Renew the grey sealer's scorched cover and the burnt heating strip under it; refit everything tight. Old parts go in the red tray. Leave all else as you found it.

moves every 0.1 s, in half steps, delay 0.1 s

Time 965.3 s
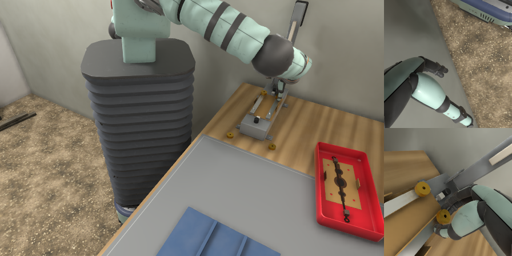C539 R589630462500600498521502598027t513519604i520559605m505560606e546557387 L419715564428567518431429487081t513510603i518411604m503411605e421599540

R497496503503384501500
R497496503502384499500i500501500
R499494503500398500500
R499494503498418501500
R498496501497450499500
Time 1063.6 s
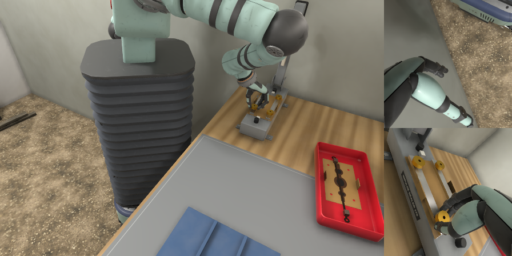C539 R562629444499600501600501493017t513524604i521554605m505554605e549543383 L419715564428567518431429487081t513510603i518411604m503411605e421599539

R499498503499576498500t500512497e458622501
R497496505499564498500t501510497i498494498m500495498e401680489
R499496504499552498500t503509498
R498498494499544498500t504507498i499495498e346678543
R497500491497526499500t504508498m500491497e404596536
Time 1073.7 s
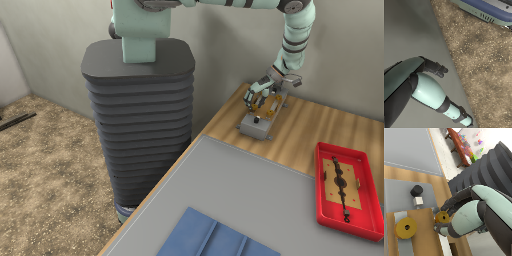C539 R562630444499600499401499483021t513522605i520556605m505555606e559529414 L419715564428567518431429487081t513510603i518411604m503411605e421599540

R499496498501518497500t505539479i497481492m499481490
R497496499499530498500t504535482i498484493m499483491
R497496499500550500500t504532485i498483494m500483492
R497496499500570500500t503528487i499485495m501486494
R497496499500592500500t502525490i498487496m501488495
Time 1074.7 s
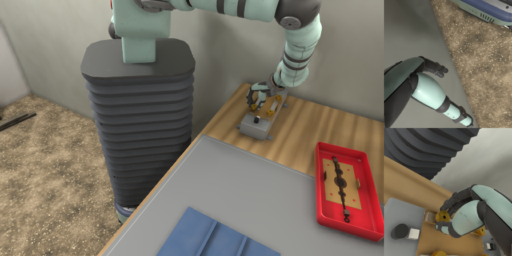C539 R562630444500600499451501587017t512524604i520554605m505555605e552529386 L419715564428567518431429487081t513510603i518411604m503411605e421599540

R500496500502616499500t502509498i499496499m500495498
R500498500502614499500t503513497i499495499m500494498
R500498500499614498500t503519494i498491497m500491496
R500498500499614498500t503521493
R500498500500612500500t503520494e501550502
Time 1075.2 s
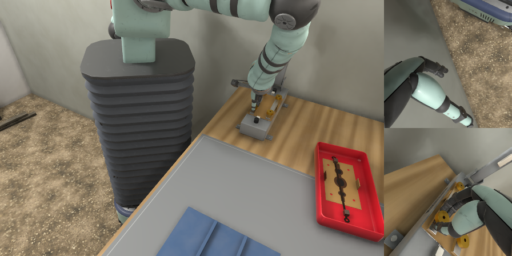C539 R562630444500600500554500584017t513524605i520554605m506553605e548528379 L419715564428567518431429487081t513510603i518411604m503411605e421599540

R499498498500612500500t503519494i499492498
R498498501497612499500e511568532
R498498501497610499500t502518494m499493498
R501498502499600498500t501516495i499492498m499494498e496584533
R499498504499590498500t501514496i499493498e470614512
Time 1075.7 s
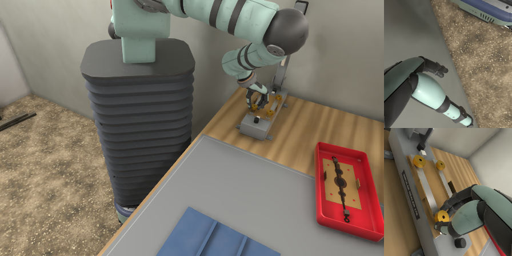C539 R562630444499600500600501494017t514524605i520554605m506553605e549544384 L419715564428567518431429487081t513510603i518411604m503411605e421599540

R498498507499574498500t502513496i499494498m500495498e418668496
R500496506501558497500t503511497i499495498m500495498e361708506
R499498498499548498500t504509498i499496499e340694538
R497500492497530499500t505511497i499495499m500491497e391614540
R499500496497512499500t504515496i498494499m500491497e458538518
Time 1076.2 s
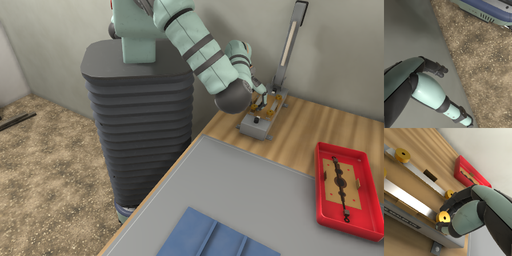C539 R562629444499600501575501434017t512524604i521554605m505555606e524587388 L419714564428567518431429487081t513510603i518411604m503411605e421599540

Rt501515496i498493498
Rt499513496
Rt499511497i499494498m500494498
Rt499510497m500495498
R499498498500496500500t499505498i499498499m500498499
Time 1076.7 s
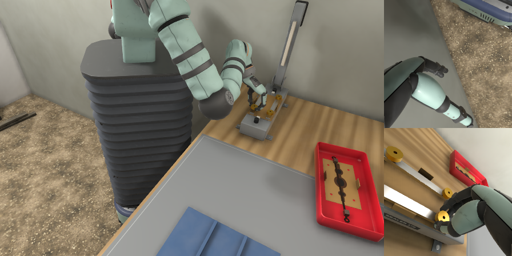C539 R562630444500600500572500430017t515524605i520554605m505554605e519592391 L419715564428567518431429487081t513510603i518411604m503411605e421599540

R499498498500488500500t500501500i499500500m500500501e508490485
R499500498500472500500t500499500i500501500m500501500e515476468
R499498498500450500500t500499500i500501500m500502500
R499498498500424500500t500498500i500502500m500502499
R502498499501402502500t500498500i500503500m500503500
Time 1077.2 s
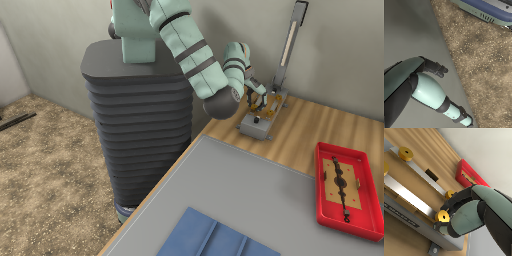C539 R561630444500600499585500448021t515522605i520556605m505555606e522586384 L419715564428567518431429487081t513510603i518411604m503411605e420599540

R502496499501388502500t500496500i500504500m500504500
R500496500503384501500t500497500i500503500m500503500e518386429
R498496501503382501500i500501500
R498496501503382501500t498500500
R500496500503390501500e541394497
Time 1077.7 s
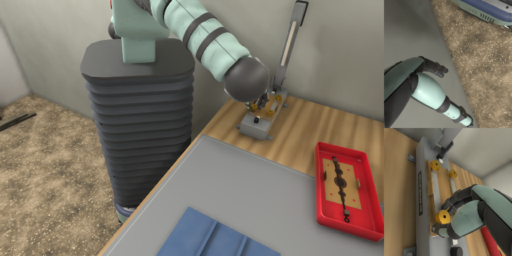C539 R561630444500600499589500545029t515518605i520560605m505560606e530558365 L419715564428567518431429487081t513510603i518411604m503411605e421599540

R501494502503400501500
R501496504501408504500
R504496505503412501500
R508492499502414499500t499500500e590386649
R509492495499412498500e563420644
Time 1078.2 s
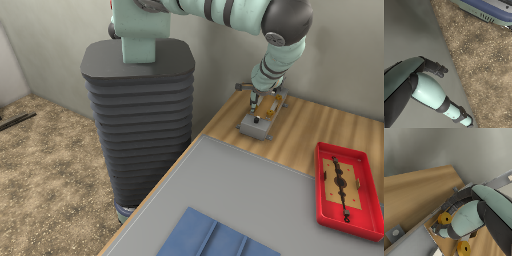C539 R560631445500600501516499599028t514519605i520560605m505560605e547530378 L419715564428567518431429487081t513510603i518411604m503411605e420599540

R501494497496400501500e539464618
R500494500496388501500e524498585
R497498497496384501500e516526554
R499498498498384501500e511536539
R499498498497384499500e508538537
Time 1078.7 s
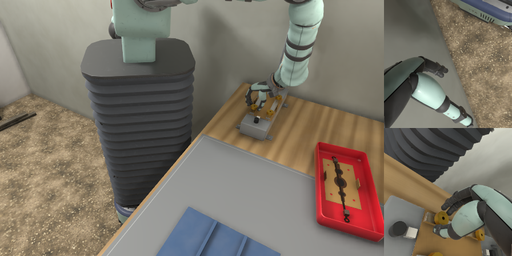C539 R561630444500600501428499570028t513519605i520560605m505560605e557522404 L419715564428567518431429487081t513510603i518411604m503411605e421599540

R502498499497390499500e507536540
R501498502497406499500
R499498503497430499500e504514537
R499496503500464500500
R498498501500490500500
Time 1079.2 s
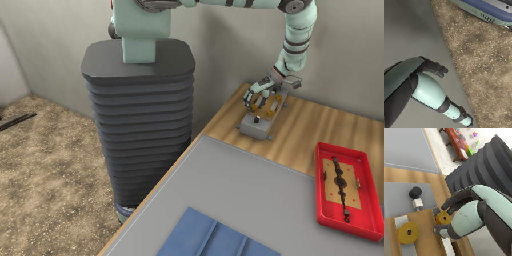C539 R562630443500600500401500485028t513519605i520560605m505560605e559529413 L419715564428567518431429488081t513510603i518411604m503411605e420599540

hold
hold
R498496501500502500500t500505500i500496500m500496500
R498496501500504500500t500506500i500495500m500495500
R500498500500506500500i500495500m500495500
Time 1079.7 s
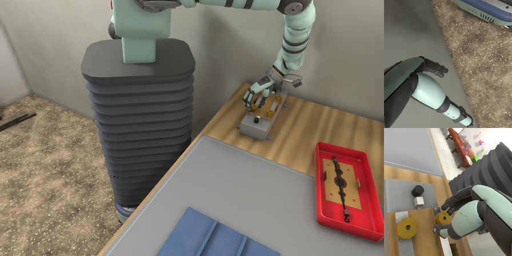C539 R562630444500600500402500481027t513519605i520559605m505559606e559530414 L419715564428567518431429487081t513510603i518411604m503411605e420599540

R500498500500510500500t500507498i500497499m500497498
R497496499500518500500t502520493i499492497m500492496
R497498499502526499500t504530486i498486494m500486493
R497498499502544499500t505533484i497484494m499484493
R497496499500564500500t505534482i497483494m499483492
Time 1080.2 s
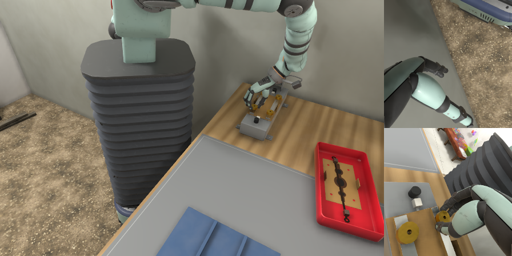C539 R562630444500600500400500495017t512525604i520554605m505555604e559531411 L419715564428567518431429487081t513510603i518411604m503411605e420599540

R496496499500586500500t505534481i497483493
R496496499500602500500t504532484i498483494m500485493
R497496499500610500500t503529486i498485495m500487494
R498496501500614500500t503525489i498487496m500489495
R498496501501614497500t502521492i498490497m501491497
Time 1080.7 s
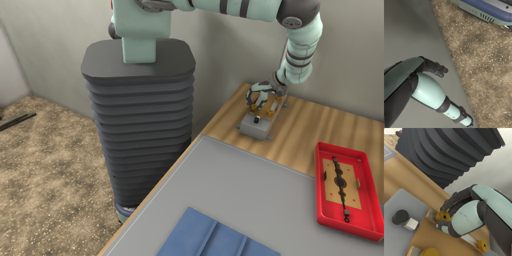C539 R562630444500600499429500570015t513526604i520554605m504554604e554531391 L419715564428567518431429487081t513510603i518411604m503411605e420599540

R498496501501614497500t502517494i498492497m501493497
R499496503502614499500t501514495i499493498m500494498
R499498503502614499500t501512496i499494498m500495498
R501496502500612500500t501514495i499493498m500494498e496504493
R501496502500612500500t502520493i498491497m500492497
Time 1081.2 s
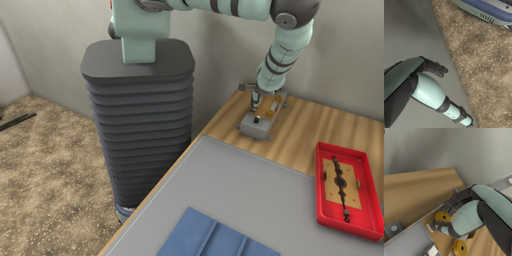C539 R562630444500600500529500596017t513524604i520554605m505555605e548527380 L419715564428567518431429487081t513510603i518411604m503411605e420599540

R500498500499612498500t503526489i498489496m500489495e501544502
R502498499497612499500t503530487i498487495m499487494
R502498499497612499500t503530486i498486495e510566530
R502498499499612498500t503531486i497485495m499486494e513564540
R502498499499602498500t503530487e501578534
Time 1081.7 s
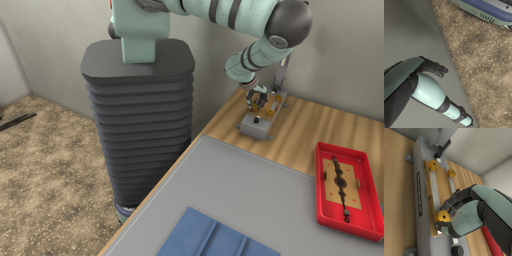C539 R561630444499600500598501521016t513525604i521554604m505554604e549539382 L419715564428567518431429487081t513510603i518411604m503411605e420599540

R502496499499594498500t503528488i497487495m500488495e478602516
R499496504499580498500t503525490i498488496m500490496e434652497
R500496506499562498500t502522492i499490497m500491497e377700497
R500496500499550498500t504517495i499492498m500492497e339708530
R499498492497536499500t506514496i499493498e373640542
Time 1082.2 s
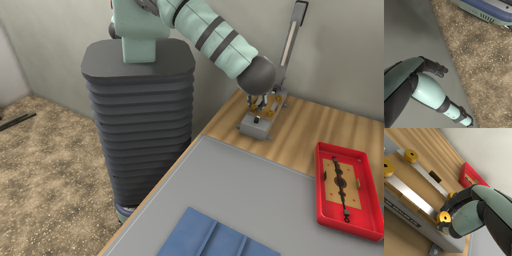C539 R562630445499600501582501443016t509526604i520554605m504556605e535574385 L420715564428567518431429487081t513510603i518411604m503411605e421599540

Rt506513496i499495498m501493497e443554525
R499498498t502512497i499495499m501496499
Rt500513496i499494498
Rt500519494i498491497m500492497
Rt501520493
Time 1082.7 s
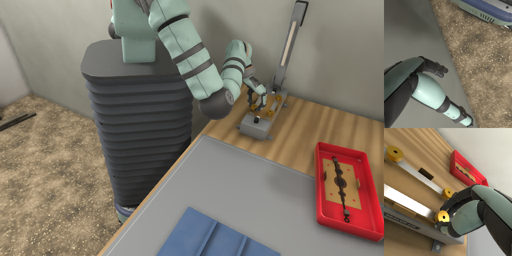C539 R562630444500600500572500431017t514524604i520554605m505554605e519592391 L419715564428567518431429487081t513510603i518411604m503411605e421599540

Rt500514496i499494498m500495498
R499498498500492500500t500503499i500499500m500499500
R499498498500478500500t500499500i500501500m500501500e513478475
R499498498500454500500t500498500i500502500m500502500
R500498500500432500500t499498500i500502500m500503500
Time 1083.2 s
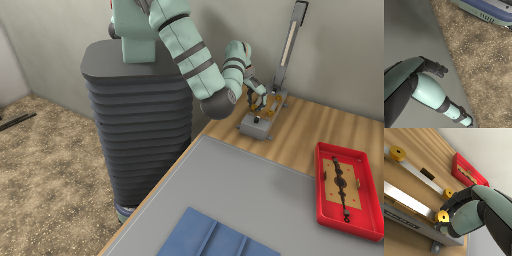C539 R561630444500600500577500436019t515523604i520555605m505554605e520590388 L419715564428567518431429488081t513510603i518411604m503411605e421599540

R502498499500408500500t499498500i500502500m500503500
R502498499501390502500t500497500i500503500m500503500
R500496500501384502500i500501500
R500494500503382501500t500498500i500501500e516390440
R498496501503380501500m500501500
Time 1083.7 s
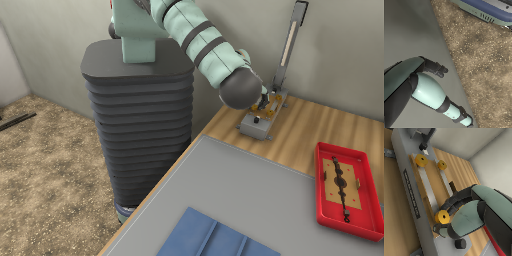C539 R562630444500600499599500517026t514519605i520559605m505558605e528566369 L419715564428567518431429487081t513510603i518411604m503411605e421599540

R498496501503384501500t499500500e534396487
R501496502503396501500i500501500
R501496502503406501500e575388555
R501496504503410501500
R504494501500414500500
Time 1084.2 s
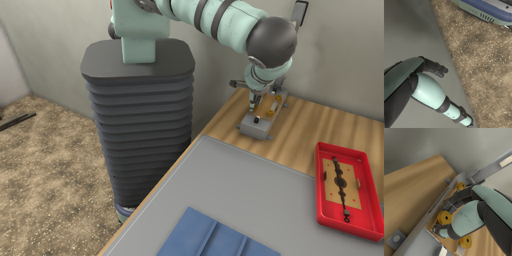C539 R561631444500600500537500593028t513519605i520559605m506559605e540538369 L419715564428567518431429487081t513510603i518411604m503411605e420599540

R509492497499414498500e571408651
R507492496497402499500e547452628 Le501500502
R501494497498388501500e527488594
R496498495496384501500e518516566
R499496496496384501500e511528547
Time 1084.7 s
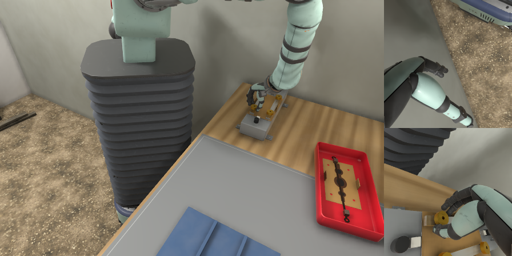C539 R562630444501600502451499587028t513519605i520560605m506559605e556521401 L419715564428567518431429488081t513510603i518411604m503411605e421599540

R499498496496382499500e509536539
R501496497497384499500e507540534
R501496497497402499500e506530536
R501498497497424499500
R500496500500454500500e502502531
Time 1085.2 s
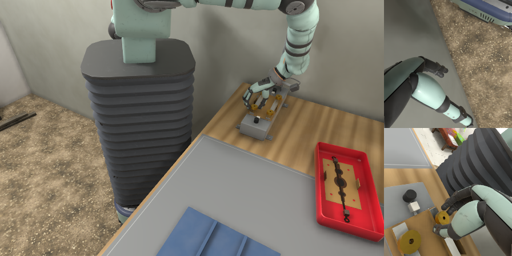C539 R562630444500600500400500501028t513519605i520560605m506559605e559529411 L419715564428567518431429487081t513510603i518411604m503411605e420599540

R498496501500482500500
hold
hold
hold
R500498500500502500500t499503500i500498500m500498500
